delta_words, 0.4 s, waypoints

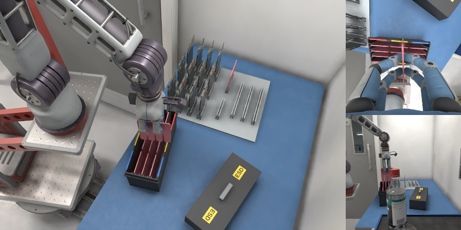R -57 665 397, 1 100 0, -14 0 -99, 0, tips 18 -7 146, 18 7 146, -18 7 146, -18 -7 146. Base. Camera 916, 0 84 54, 100 0 0

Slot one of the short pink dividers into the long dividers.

R left 23 down 21 near 21 cw 5 open 1t500512494i500480490m500483491r500518491 B500500500
